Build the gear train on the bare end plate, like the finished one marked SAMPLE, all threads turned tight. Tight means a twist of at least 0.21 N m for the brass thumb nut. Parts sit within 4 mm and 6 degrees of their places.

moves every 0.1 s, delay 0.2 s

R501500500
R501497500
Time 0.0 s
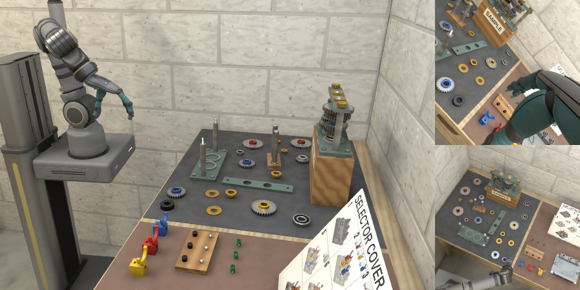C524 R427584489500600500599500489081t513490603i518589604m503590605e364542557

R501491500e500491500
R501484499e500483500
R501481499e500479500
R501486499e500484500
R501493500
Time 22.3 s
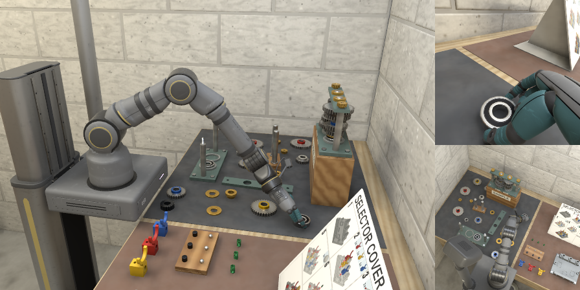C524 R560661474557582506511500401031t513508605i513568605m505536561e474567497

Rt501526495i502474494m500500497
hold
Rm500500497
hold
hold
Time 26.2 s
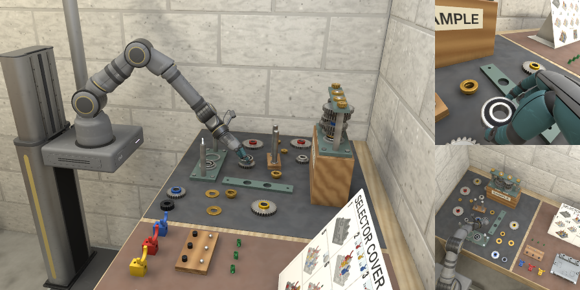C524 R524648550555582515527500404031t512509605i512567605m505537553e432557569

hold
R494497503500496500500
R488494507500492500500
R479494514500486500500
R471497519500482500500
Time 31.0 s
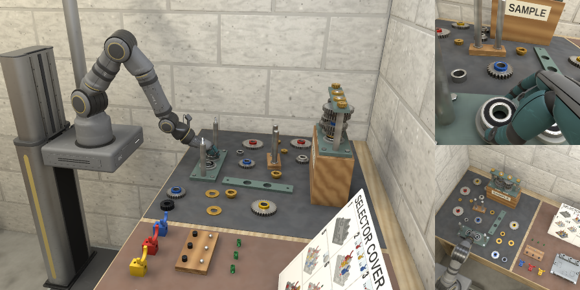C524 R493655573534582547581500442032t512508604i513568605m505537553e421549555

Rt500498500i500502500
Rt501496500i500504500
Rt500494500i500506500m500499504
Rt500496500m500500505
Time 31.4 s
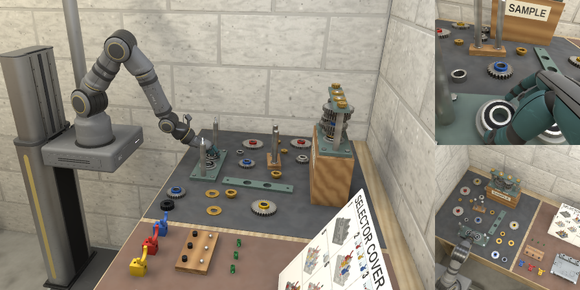C524 R493655573534582547581500442036t512505605i512571605m505537553e421549555

Rt500498500m500501506
Rm500500505
R501491499500501500500t500501500m500500504
R503480498500502500500i500498500m500499504
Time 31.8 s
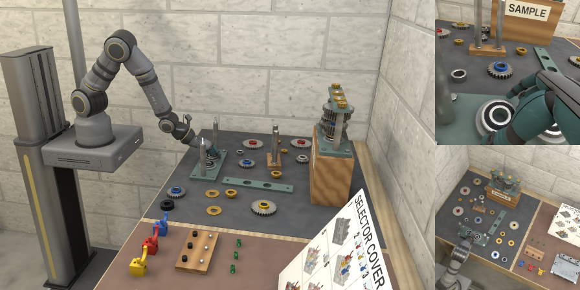C524 R493655573534582547581500442043t513502605i512576605m505537560e421549555

R515470495500506500500t500507500i500492500
R530465490500510500500t500511500i500488500
R546465485500513501500t500511500i500489500
R556468483500515500500t500509500i500495500
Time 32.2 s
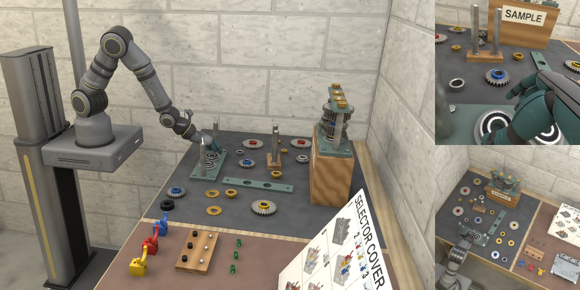C524 R497648571536582545578500437034t513507605i512569605m505537563e417545558

R562473481500516500500t500499500i500497500
R564478480500516500500t501506499i501490498m500500498
R561482481500515500500t500501500i500499500m500500499
R556483484500513499500t500505499i500496499
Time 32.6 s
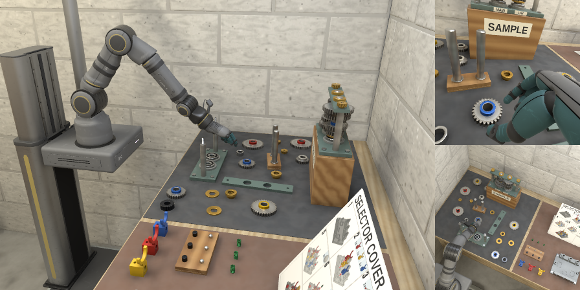C524 R517639565543582538565501424024t513513605i513562605m505536562e421547568

R552482487499511498500t500501500i500504501m500500501e528543569
R546482489499510498500e524547557
R538485491498509499500
R524491494
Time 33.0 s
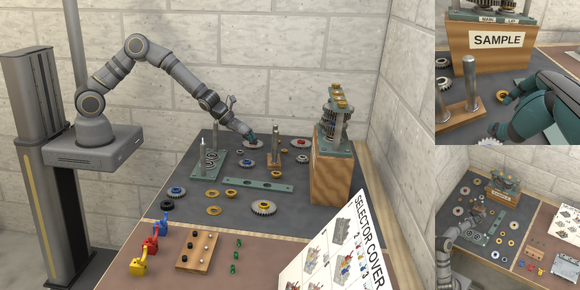C524 R534634559547582532554502416020t513517604i513561605m505536562e431559589

R512496497
hold
hold
hold
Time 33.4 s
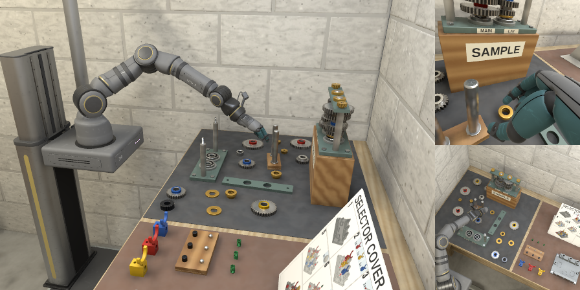C524 R541632558549582529550500413021t513516604i513562605m505536562e434567594

R506505500
R513511502
R521516504500500499500
R524518506
R522517507
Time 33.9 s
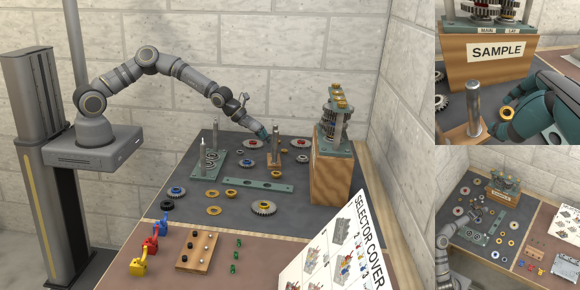C524 R544634559549582528550500413021t513516604i513562605m505536562e437572594

R518514508
R514510507
R511508506
R507505503
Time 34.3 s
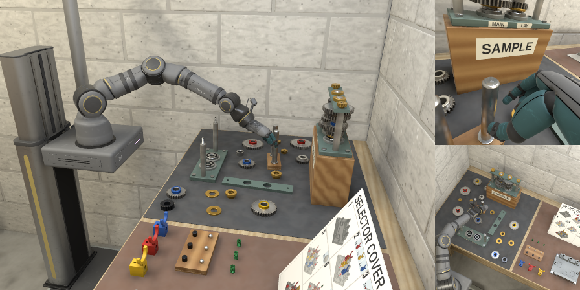C524 R550639561550582528550500413021t513516604i513562605m505536562e441581594

hold
hold
hold
Rt500502500i500497500
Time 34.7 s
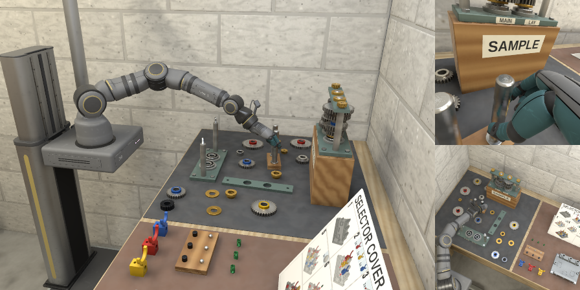C524 R553641562550582528550499413021t513516604i513562605m505536562e442584594

Rt500505500i500495500
hold
Rt500504500i500495500
Rt500503500i500495500
Rt500503500i500495500
